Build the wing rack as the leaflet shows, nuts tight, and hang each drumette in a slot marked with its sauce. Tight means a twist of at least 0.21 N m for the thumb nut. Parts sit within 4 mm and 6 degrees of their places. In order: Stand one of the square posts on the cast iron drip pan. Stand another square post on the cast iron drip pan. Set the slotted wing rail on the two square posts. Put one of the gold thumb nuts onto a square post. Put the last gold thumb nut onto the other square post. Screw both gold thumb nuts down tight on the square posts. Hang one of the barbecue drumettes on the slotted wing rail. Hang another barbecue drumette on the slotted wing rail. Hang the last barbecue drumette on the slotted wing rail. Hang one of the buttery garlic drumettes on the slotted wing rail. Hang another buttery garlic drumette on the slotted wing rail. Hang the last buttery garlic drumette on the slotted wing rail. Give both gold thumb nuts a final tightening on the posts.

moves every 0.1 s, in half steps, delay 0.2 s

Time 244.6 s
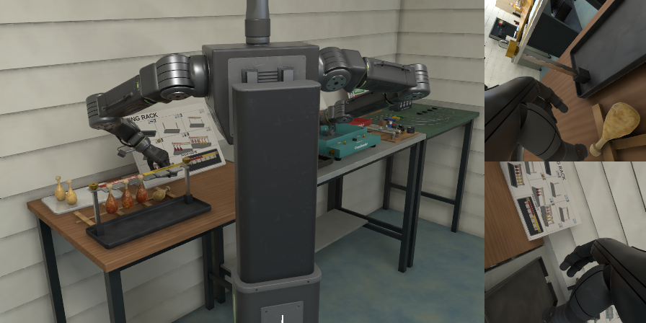C519 R563619684489582556415463537050t512508605i520571605m505570605r492534555l482533550e629557600 L424645649514594531409500541030t513490604i513431606m505464562r492466555l482467550e398571582

L500520506500498500500t500496500i500503499
L499538514500496500500t500490500i500508499
L501554520500494500500t500497500i500501500
L500556522502492502500t500493500i500506500m500500499r500500499l500500499
L503554518t500498500i500504500m500500501r500500501l500500501
L503550516502496502500t500497500
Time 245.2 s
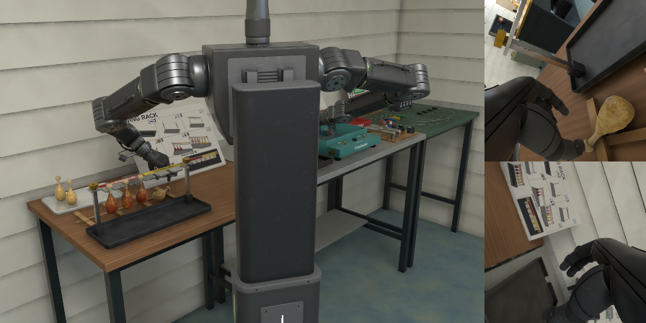C519 R563619684489582556415463537050t512508605i520571605m505570605r492534555l482533550e629557600 L424654653514594531407501538022t513484604i513436605m505464562r492466555l482467549e405576586

L503542512i500502500m500500501r500500501l500500501
L503534508500498500500t500494499i500506499m500500498r500500499l500500499
L502520504t499500500i499500500m500499500r499500500l500501500
L502508500t500496499i500504499m500500499r500500499l500500499
Lt500502500i500498500m500500501r500500501l501500500
